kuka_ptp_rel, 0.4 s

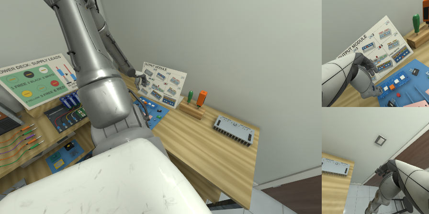R joints 94 49 -59 108 -109 96 -104, 561 -47 405, 0 0 -100, 100 0 0, 104, tips 9 -10 133, 25 112 135, 7 113 135, -11 113 131. L joints 10 133 -77 118 113 12 13, 273 743 201, 0 0 -100, -90 -43 0, 42, tips 14 -22 134, 25 -80 135, 7 -80 136, -11 -80 131. Torso joints 759. Base. Head 63 45. Camera 92 74 660, 32 63 -70, 89 -46 0

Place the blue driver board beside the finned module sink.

R: PTP_REL {A1 -0.03, A2 0.11, A3 0.05, A4 -0.08, A5 0.06, A6 -0.06, A7 -0.15}
L: PTP_REL {A1 -3.52, A2 -1.79, A3 -1.44, A4 1.85, A5 4.37, A6 5.96, A7 -5.95}
L: GRIP(41.7)
